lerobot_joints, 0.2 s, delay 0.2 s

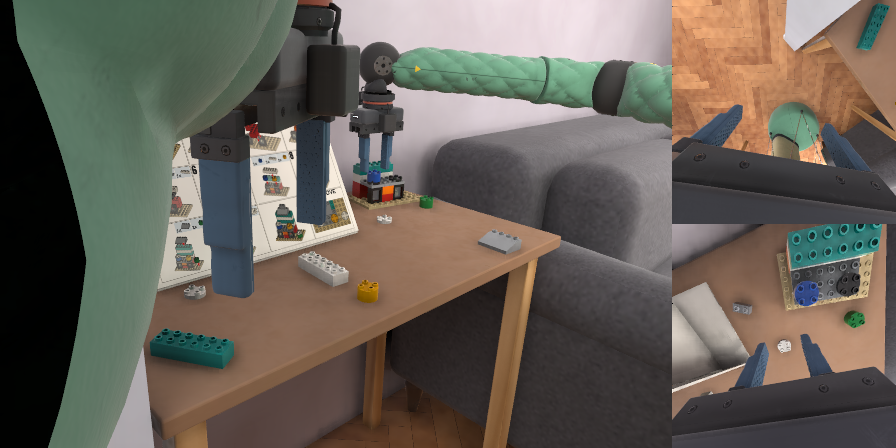R joints 90 45 -85 92 -90 94 -119, 851 -259 852, 0 0 -100, -24 -97 0, 46. L joints 82 93 -54 141 112 -106 76, 406 434 995, 0 0 -100, 41 -91 0, 110. Torso joints 478. Base. Camera 177 645 1113, 62 -71 -34, -75 -66 3
{"right_j1.pos": 89.7, "right_j2.pos": 45.1, "right_j3.pos": -85.5, "right_j4.pos": 92.2, "right_j5.pos": -90.2, "right_j6.pos": 94.2, "right_j7.pos": -119.2, "right_grip.pos": 42, "left_j1.pos": 81.8, "left_j2.pos": 92.7, "left_j3.pos": -53.9, "left_j4.pos": 140.9, "left_j5.pos": 112.4, "left_j6.pos": -106.5, "left_j7.pos": 75.7, "left_grip.pos": 100, "t1.pos": 478.2, "forward.pos": 0.0, "left.pos": 0.0, "turn_left.pos": 0.0}

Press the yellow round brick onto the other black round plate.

{"right_j1.pos": 89.2, "right_j2.pos": 42.1, "right_j3.pos": -85.7, "right_j4.pos": 103.3, "right_j5.pos": -89.9, "right_j6.pos": 93.5, "right_j7.pos": -114.4, "right_grip.pos": 42, "left_j1.pos": 81.8, "left_j2.pos": 92.6, "left_j3.pos": -53.9, "left_j4.pos": 140.9, "left_j5.pos": 112.4, "left_j6.pos": -106.5, "left_j7.pos": 75.8, "left_grip.pos": 100, "t1.pos": 478.3, "forward.pos": 0.0, "left.pos": 0.0, "turn_left.pos": 0.0}
